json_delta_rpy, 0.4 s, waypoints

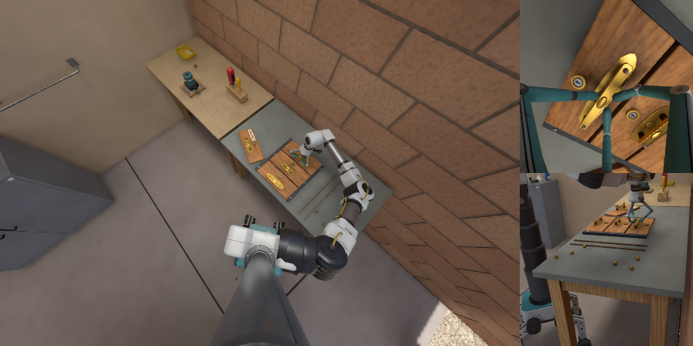R 612 -155 16, 5 6 -100, -86 52 -1, 26, tips 0 -22 167, 14 10 167, -15 10 166. Base. Camera 34 4 1124, 35 8 -93, 21 -98 0

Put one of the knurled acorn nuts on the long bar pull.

{"arm": {"position": {"x": -0.5, "y": -1.4, "z": 11.5}, "grip": 0.16, "thumb": {"thumb_x": 0.0, "thumb_y": 0.6, "thumb_z": 0.1}, "index": {"index_x": 2.2, "index_y": 0.8, "index_z": 0.3}, "middle": {"middle_x": -1.8, "middle_y": 0.4, "middle_z": 0.4}}, "base": {"forward": 0.1, "left": 0.0, "turn_left": 0.0}}
